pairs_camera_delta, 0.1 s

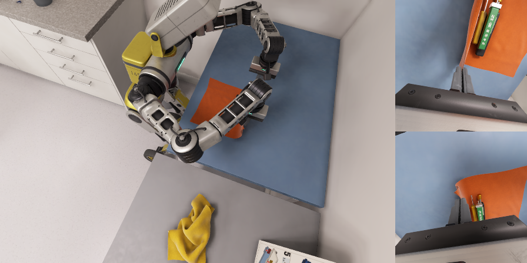R 193 -40 856, -2 44 90, -93 -34 14, 2. L 272 -222 948, -3 44 90, -93 -34 14, 2. Base. Camera 1719, 3 -44 -90

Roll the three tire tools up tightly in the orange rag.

R: position x=-41 y=-12 z=+8 rotation rx=+0.0 ry=-0.4 rz=+0.3 grip=-2 | L: position x=-40 y=-14 z=+8 rotation rx=+0.3 ry=-0.3 rz=+0.2 grip=-2 | base forward=+0 left=+0 turn_left=+0.0
